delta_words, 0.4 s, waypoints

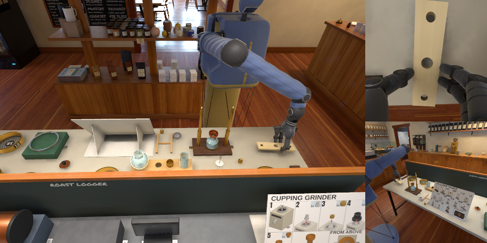R 612 909 840, 1 100 0, 6 0 100, 50, tips 0 -37 176, 15 37 178, -15 36 178. Base. Camera 1763, 1 65 76, 100 -1 0

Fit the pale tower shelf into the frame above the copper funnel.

R left 1 up 148 away 1 tipaway 0 close 15t500515496i500488498m500487497 B500500500
